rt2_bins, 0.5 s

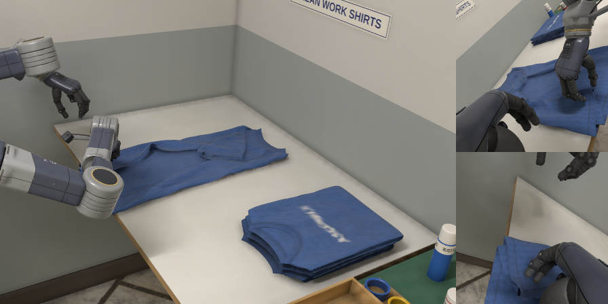R 499 85 830, 3 6 -100, 36 93 7, 37, tips 15 21 124, 24 73 125, 6 73 125, -10 40 66, -21 39 60. L 476 259 948, 16 -13 -98, -76 62 -21, 38, tips 15 -20 124, 24 -73 126, 6 -73 125, -10 -40 66, -21 -39 60. Base. Camera -3 -1306 1692, 50 72 -47, 84 -54 7

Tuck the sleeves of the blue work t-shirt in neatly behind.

0 129 129 123 123 130 128 157 128 128 128 128 128 128 128 128 128 128 128 128 128 128 128 128 128 128 128 128 128 155 128 128 128 128 128 128 128 128 128 128 128 128 128 128 128 128 128 128
